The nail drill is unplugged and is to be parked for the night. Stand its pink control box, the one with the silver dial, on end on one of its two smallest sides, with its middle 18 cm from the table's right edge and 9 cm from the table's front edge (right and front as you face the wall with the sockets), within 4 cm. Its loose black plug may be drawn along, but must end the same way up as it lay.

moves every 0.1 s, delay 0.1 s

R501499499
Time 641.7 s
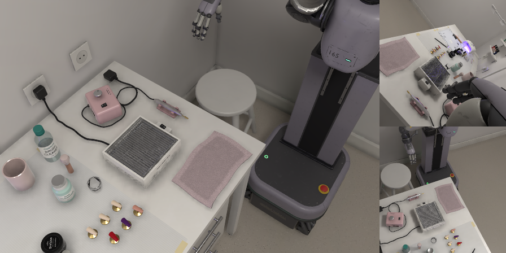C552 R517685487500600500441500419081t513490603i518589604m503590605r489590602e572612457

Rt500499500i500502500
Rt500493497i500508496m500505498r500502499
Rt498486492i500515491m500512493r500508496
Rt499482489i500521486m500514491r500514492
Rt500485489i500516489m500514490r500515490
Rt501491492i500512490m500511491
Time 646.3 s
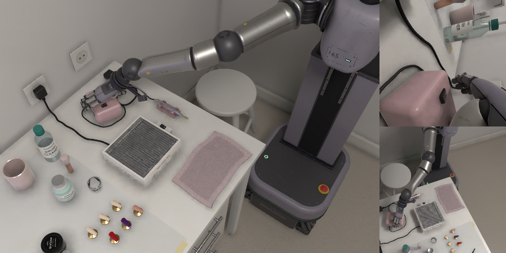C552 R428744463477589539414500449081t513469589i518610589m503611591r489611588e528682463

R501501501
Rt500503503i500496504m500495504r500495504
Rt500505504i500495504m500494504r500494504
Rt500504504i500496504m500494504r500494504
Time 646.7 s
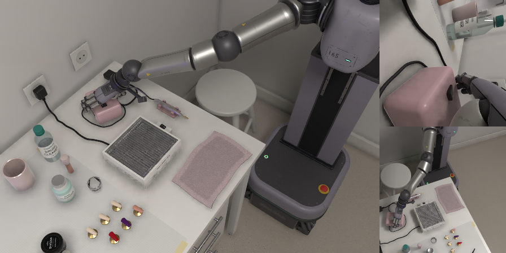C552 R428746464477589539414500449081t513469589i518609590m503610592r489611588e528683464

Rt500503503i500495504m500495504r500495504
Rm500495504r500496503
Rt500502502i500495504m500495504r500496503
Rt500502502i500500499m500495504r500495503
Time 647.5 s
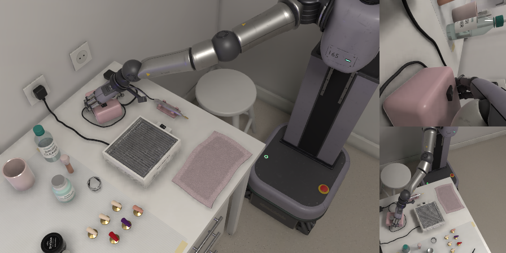C552 R428746464477589539414500449081t513477596i518604594m503597601r489599597e528683464

Rt500504502m500498501r500495503
Rt500503502m500501499r500495503
Rt500503502m500501499r500499500
Rr500500499
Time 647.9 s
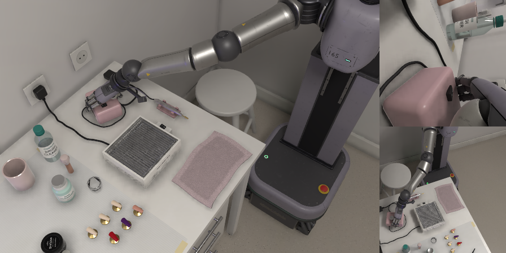C552 R428746464477589539414500449081t513482599i518604594m503594603r489594600e528683464

Rt500503502
Rt500503502
Rt500503502r500501500
Rt500507502i500496503m500497501
Rt501526504i500487506m500491502r500497501
Rt502544502i499477508m500485502r500493502
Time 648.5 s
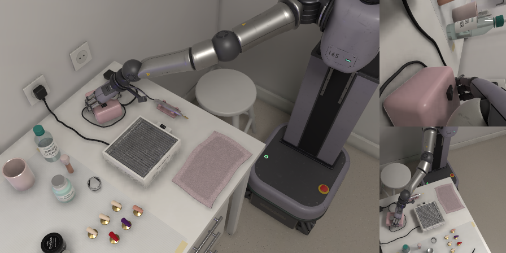C552 R428746464477589539414500449081t512485601i518604595m503595602r489596599e528683464

Rt502545499i499476507m500483501r500492502
Ri500478506m500481501r500492502
Ri500481506
hold
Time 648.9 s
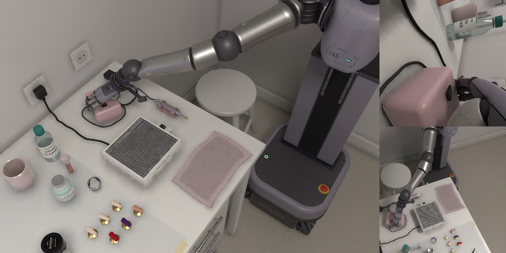C552 R428746464477589539414500449081t513496603i517596597m503593603r489594599e528683464

hold
hold
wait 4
R501490500t500538498i501483505r501492503
R501480500
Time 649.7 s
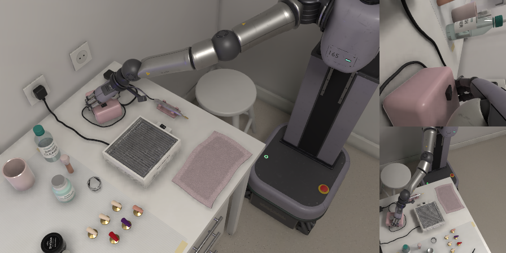C552 R428746464477589539414500449081t513496603i517596597m503593603r489593600e528683465

R501467499
R503457499t497538498m500480502r500490503
R505449499
R506447501
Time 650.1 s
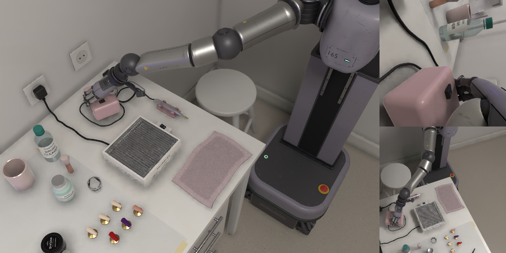C552 R428738464477589539414500449081t515497604i517597597m503594603r490594600e529677461

R508446501
R509447502t496537497r500489503
R511447501
R511446501
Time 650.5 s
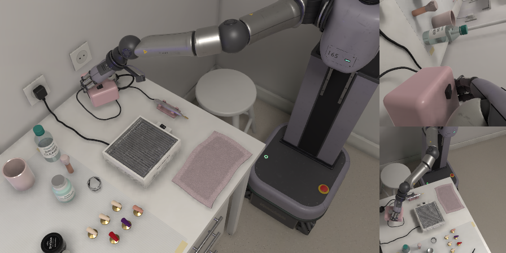C552 R429721465477589539414500449081t515497604i517597597m503594603r490594600e532665455

R512447501500499500500t494537497i501483506m501479501
R511448502
R511453502
R510459502
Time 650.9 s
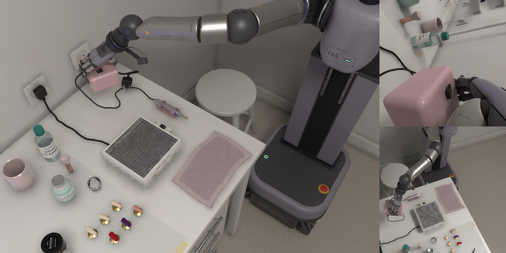C552 R432703465477589539414500448081t514497604i518598597m504594603r490594600e535655452

R508467501
R506474500
R505483500t494536497i501482506r501488503
hold
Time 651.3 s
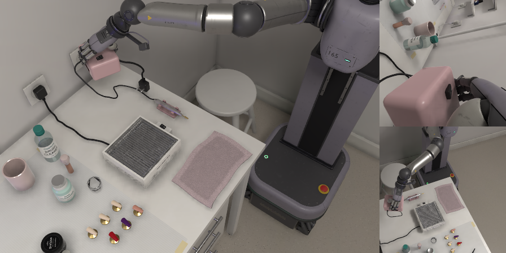C552 R435692465477589539414500448081t514497604i518598597m504594603r490594600e537649452

hold
hold
hold
Ri501483506m500478502r500487504
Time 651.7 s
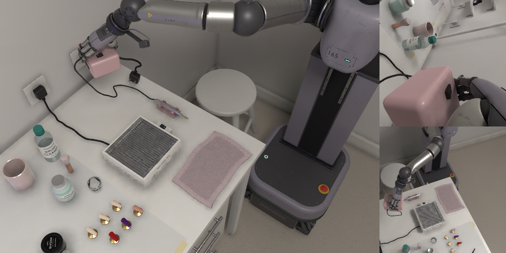C552 R435690465477589539414500448081t513497604i518598597m504594603r490594600e538649452

R503496500
R504495500
Rr500488503
R504495500
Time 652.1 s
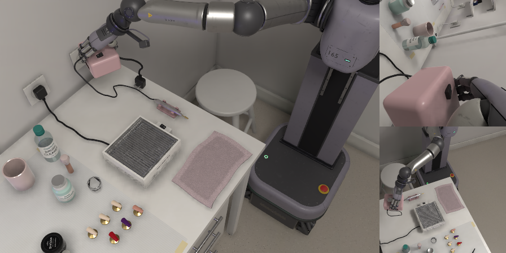C552 R435690465477589539414500448081t513497604i519598597m504594603r490595600e538649452

hold
hold
Rr500487504
hold
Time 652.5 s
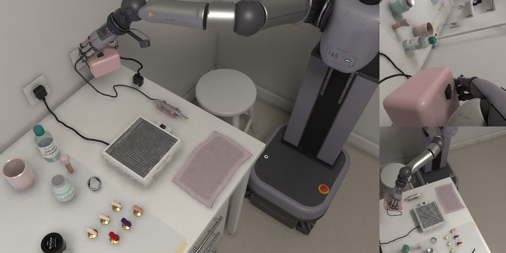C552 R435690465477589539414500448081t512497604i519598597m504594603r490595600e538648451

hold
Rt496535498i500483506r500488503
Rm500477502r500489503
hold
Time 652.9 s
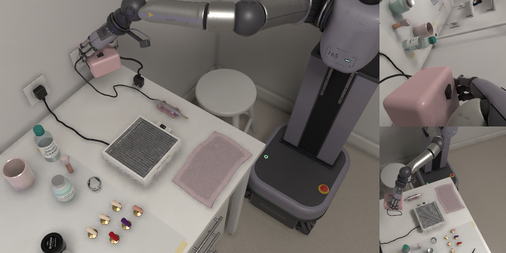C552 R435690465477589539414500448081t512497604i519598597m504594603r490595600e538648451

hold
hold
hold
Rt497535498r500488503
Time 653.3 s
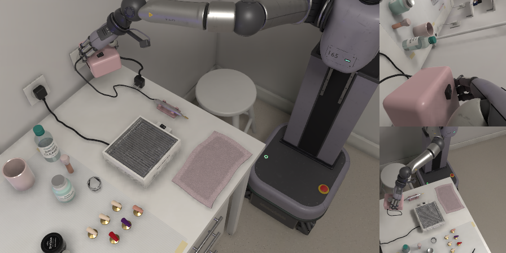C552 R435690465477589539414500448081t512497604i519598597m504594603r490594600e538648451

hold
hold
hold
hold
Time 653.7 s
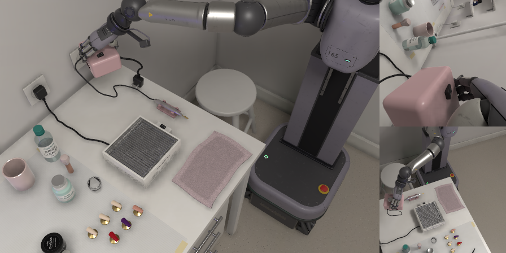C552 R435690465477589539414500448081t513497604i519598597m504594603r490594600e538648451

Rr500487504
hold
hold
Rt497534498i500484506r499490503
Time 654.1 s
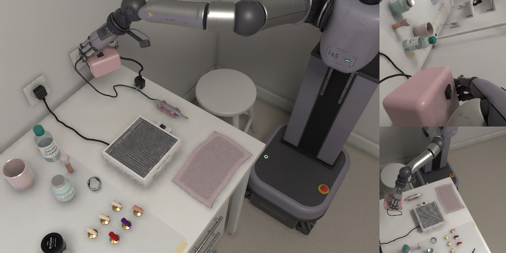C552 R435690465477589539414500448081t513497604i518598597m504594603r490594600e538648451

hold
hold
R505496499
R508495497499499499500
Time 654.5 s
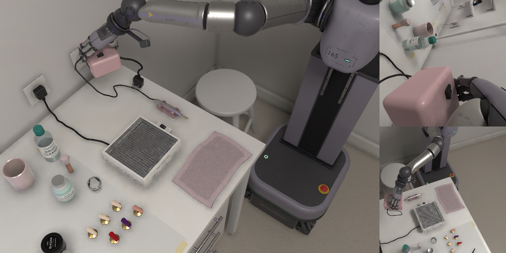C552 R435690465477589539414500448081t513497604i518598597m504594603r490594600e538648451

R512495493497498497500
R517494490496497495500
R523494486496496493500
R529493481495495491500
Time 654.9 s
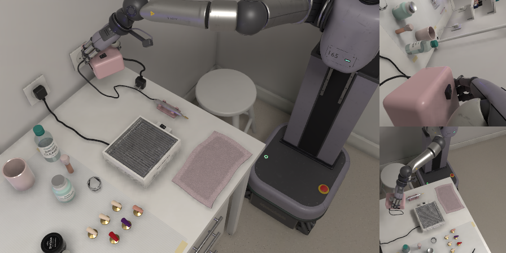C552 R438690464479591536415501447081t513497604i518598597m504594603r490594600e540646450

R535493477494495488500
R540492473493494486500
R544492471493494484500
R546493470492494483500m500476502r500490503
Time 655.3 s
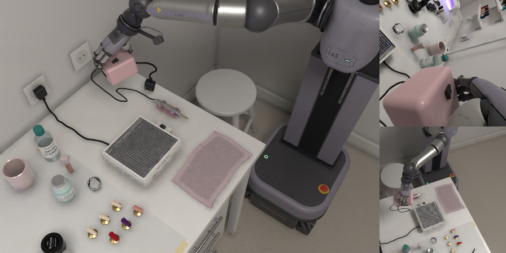C552 R449689456489595529420508441081t513497604i518598597m504594603r490594600e545642448

R545496470493494482500
R543498472493494483500
R540501474494494483500
R538504477494494483500
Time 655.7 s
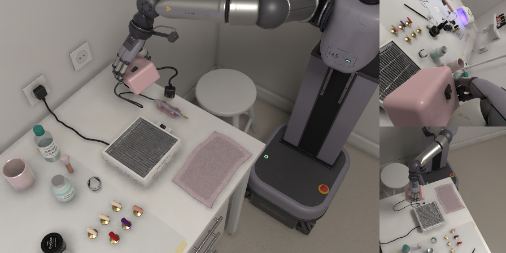C552 R465689445507598520427519434081t513497604i518598597m504594604r490594600e551638445

R536506479494494484500
R533508481495494485500
R530510483495495485500i500484505m500476501r501489503
R527512485496494486500
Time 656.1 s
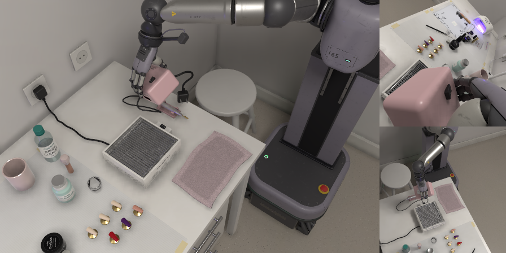C552 R478692437524596515437527428081t512497604i518598597m503594604r489594600e554636444

R525514486496494488500
R522514488496493490500
R520515489496493491500t499534498r501487503
R517515490496492492500
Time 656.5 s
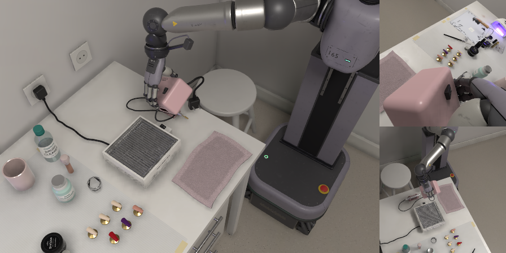C552 R487697432538592513447533422081t512497604i518597597m503594604r489595600e554637443

R513516491496491494500
R511517492496491496500i500486505r501485504
R509517493496491498500
R508517494495491498500
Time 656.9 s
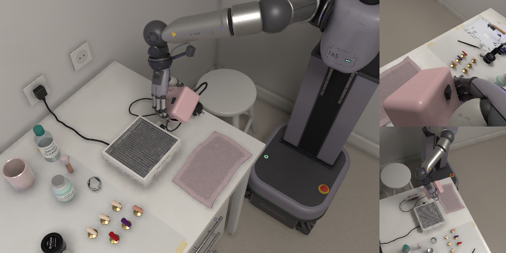C552 R492704429544589513458533415081t512497604i518597597m503594604r489594600e552640443

R508516494495492498500
R509515494494493498500
R509514493494495499500
R510513493494496499500
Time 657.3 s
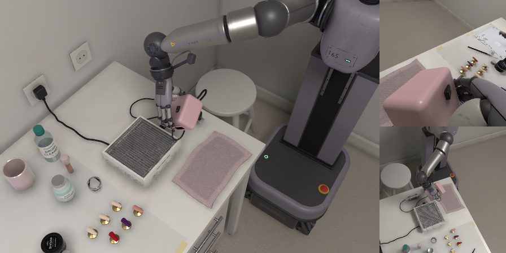C552 R494711427545589512468528410081t512497604i518597597m502594604r489594600e550643443

R511512493493498498500
R511511493493499498500e497500502
R511511493492501498500
R511510492492502498500
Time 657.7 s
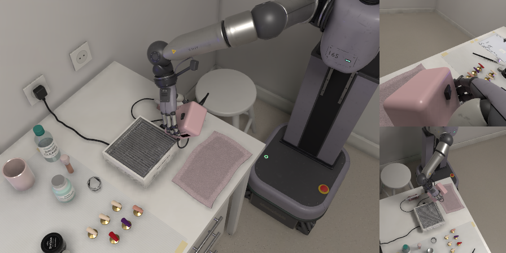C552 R497716424546588506471521407081t512497604i518597597m502594604r489594600e549644443

R512509492492502498500
R512508492492502498500
R512507491492502497500
R511506491492503497500
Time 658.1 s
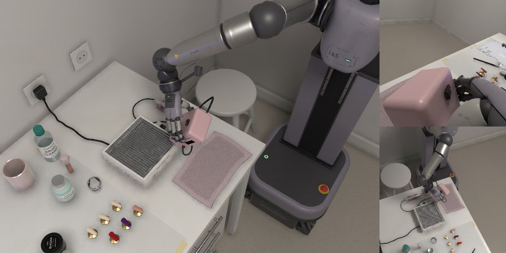C552 R501721421548587497470513406081t512497604i517597597m502594604r489594600e549644443

R511506490491503496500t500534498m502475501r501486504
R511505490491503496500
R511504490491502496500
R511504490491502496500i500486505r501488503
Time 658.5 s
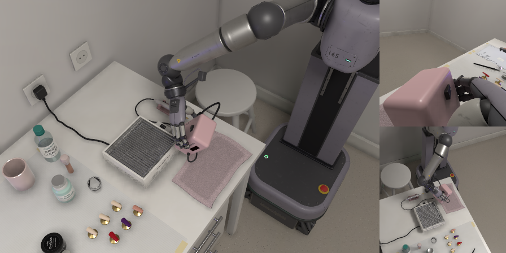C552 R505724417552584486467505406081t512497604i517597597m503594604r489594600e548645444

R510504491491502495500
R509505491492503494500
R508506492492503494500r501487504
R508506492492504494500
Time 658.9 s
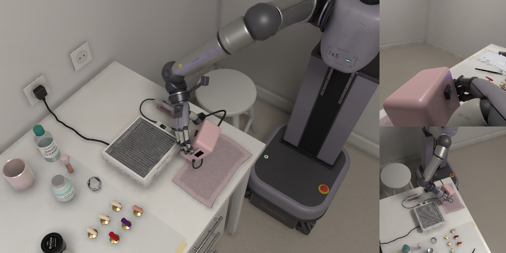C552 R508726413557579476464498407081t512497604i517597597m503594604r489594600e546646445

R507506494492504493500
R507506495492504492500i500487505r501488503
R506506495492504492500
R505507496493504492500
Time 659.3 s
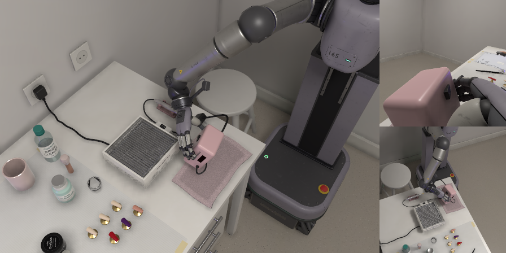C552 R510729410562571467460492409081t512497604i517597597m503594604r489594600e543649446

R505508496494505491500
R505508497494505491500r501487504
R504508498495505491500
R504508499496505491500
